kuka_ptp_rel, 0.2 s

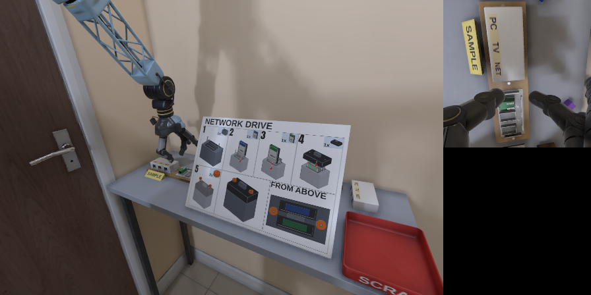R joints -11 56 -8 82 14 34 11, 873 90 89, 15 4 -99, 95 -27 13, 35, tips 0 -31 175, 30 106 172, 0 28 177, -30 106 172. Torso joints 615. Camera 231 -400 412, 85 37 -37, 37 -93 -8

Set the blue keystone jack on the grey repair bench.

PTP_REL {A1 1.47, A2 -0.55, A3 4.33, A4 2.28, A5 6.63, A6 -10.06, A7 3.52}
GRIP(39.6)
SET_index({index_x 0.0, index_y 7.9, index_z -6.3})
SET_ring({ring_x 0.0, ring_y 7.9, ring_z -6.3})
